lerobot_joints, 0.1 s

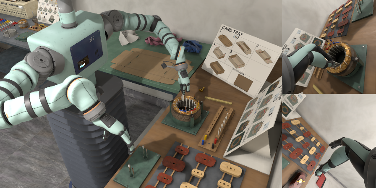R joints 52 88 -35 120 98 -86 74, 458 -324 1166, 0 0 -100, 100 0 0, 81, tips 13 -10 103, 18 89 104, 3 90 105. L joints 21 69 -37 116 75 -53 20, 414 267 935, 1 -1 -100, -79 62 -1, 0, tips 13 -32 105, 14 -43 105, 5 -37 59. Torso joints 343. Base. Camera 835 -728 1765, -45 65 -61, 85 52 -7
{"right_j1.pos": 51.6, "right_j2.pos": 88.1, "right_j3.pos": -34.7, "right_j4.pos": 119.9, "right_j5.pos": 97.9, "right_j6.pos": -86.2, "right_j7.pos": 73.5, "right_grip.pos": 100, "right_thumb_x.pos": 12.6, "right_thumb_y.pos": -10.4, "right_thumb_z.pos": 103.3, "right_index_x.pos": 17.8, "right_index_y.pos": 89.0, "right_index_z.pos": 104.3, "right_middle_x.pos": 3.4, "right_middle_y.pos": 89.6, "right_middle_z.pos": 105.3, "left_j1.pos": 21.0, "left_j2.pos": 69.5, "left_j3.pos": -36.7, "left_j4.pos": 115.5, "left_j5.pos": 75.4, "left_j6.pos": -52.9, "left_j7.pos": 20.4, "left_grip.pos": 0, "left_thumb_x.pos": 12.7, "left_thumb_y.pos": -32.1, "left_thumb_z.pos": 105.2, "left_index_x.pos": 14.4, "left_index_y.pos": -42.7, "left_index_z.pos": 105.4, "left_middle_x.pos": 5.2, "left_middle_y.pos": -36.9, "left_middle_z.pos": 59.5, "t1.pos": 343.1, "forward.pos": 0.0, "left.pos": 0.0, "turn_left.pos": 0.0}

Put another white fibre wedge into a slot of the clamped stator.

{"right_j1.pos": 51.6, "right_j2.pos": 88.1, "right_j3.pos": -34.7, "right_j4.pos": 119.9, "right_j5.pos": 97.9, "right_j6.pos": -86.2, "right_j7.pos": 73.5, "right_grip.pos": 100, "right_thumb_x.pos": 12.6, "right_thumb_y.pos": -10.3, "right_thumb_z.pos": 103.3, "right_index_x.pos": 17.8, "right_index_y.pos": 89.0, "right_index_z.pos": 104.3, "right_middle_x.pos": 3.4, "right_middle_y.pos": 89.6, "right_middle_z.pos": 105.3, "left_j1.pos": 20.7, "left_j2.pos": 68.8, "left_j3.pos": -37.0, "left_j4.pos": 115.0, "left_j5.pos": 74.6, "left_j6.pos": -52.5, "left_j7.pos": 20.1, "left_grip.pos": 0, "left_thumb_x.pos": 13.5, "left_thumb_y.pos": -37.4, "left_thumb_z.pos": 103.8, "left_index_x.pos": 14.4, "left_index_y.pos": -40.7, "left_index_z.pos": 104.4, "left_middle_x.pos": 5.2, "left_middle_y.pos": -36.9, "left_middle_z.pos": 60.2, "t1.pos": 343.1, "forward.pos": 0.0, "left.pos": 0.0, "turn_left.pos": 0.0}
